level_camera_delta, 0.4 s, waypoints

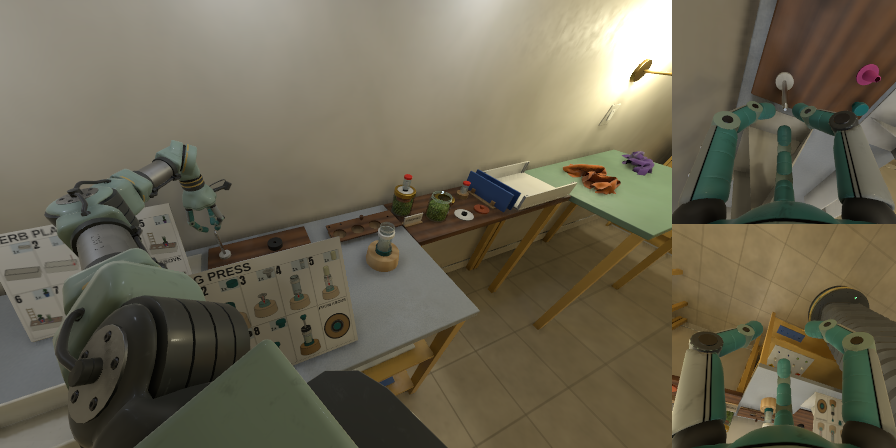R 616 373 40, 0 100 0, -96 0 -29, 55, tips 0 -36 147, 31 18 147, -31 18 147. L -414 511 599, 0 100 0, 96 0 -28, 24, tips 0 20 147, 17 -10 147, -18 -10 147. Base. Head 44 40. Camera 672, 0 65 76, 100 0 0

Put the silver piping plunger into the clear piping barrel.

R500500500500500500499t500500500i500500500m500500500 L504531500500500500498t500497500i498501500m502501500
